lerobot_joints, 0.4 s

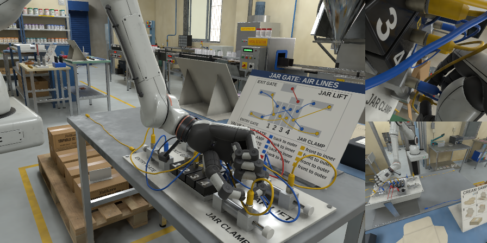R joints 42 46 115 52 -61 -70, 439 -556 74, -33 -83 -44, 93 -36 -3, 3, tips 23 49 154, 26 81 157, 10 64 88, -14 61 79, -31 59 72. Torso joints 581. Base. Camera -2 -849 390, 63 72 -29, 76 -65 2
{"j1.pos": 42.1, "j2.pos": 45.7, "j3.pos": 115.1, "j4.pos": 51.7, "j5.pos": -60.9, "j6.pos": -69.9, "grip.pos": 2, "thumb_x.pos": 22.8, "thumb_y.pos": 48.7, "thumb_z.pos": 154.4, "index_x.pos": 25.8, "index_y.pos": 81.4, "index_z.pos": 157.3, "middle_x.pos": 9.6, "middle_y.pos": 63.9, "middle_z.pos": 88.3, "ring_x.pos": -14.1, "ring_y.pos": 61.1, "ring_z.pos": 79.4, "little_x.pos": -31.5, "little_y.pos": 59.2, "little_z.pos": 72.1, "t1.pos": 581.4, "forward.pos": 0.0, "left.pos": 0.0, "turn_left.pos": 0.0}

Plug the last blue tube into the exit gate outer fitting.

{"j1.pos": 39.9, "j2.pos": 34.0, "j3.pos": 120.0, "j4.pos": 55.4, "j5.pos": -54.5, "j6.pos": -78.5, "grip.pos": 8, "thumb_x.pos": 24.2, "thumb_y.pos": 43.7, "thumb_z.pos": 154.4, "index_x.pos": 24.8, "index_y.pos": 90.7, "index_z.pos": 156.3, "middle_x.pos": 8.6, "middle_y.pos": 61.5, "middle_z.pos": 103.3, "ring_x.pos": -14.0, "ring_y.pos": 57.2, "ring_z.pos": 88.0, "little_x.pos": -30.3, "little_y.pos": 56.4, "little_z.pos": 81.1, "t1.pos": 581.7, "forward.pos": 0.0, "left.pos": 0.0, "turn_left.pos": 0.0}
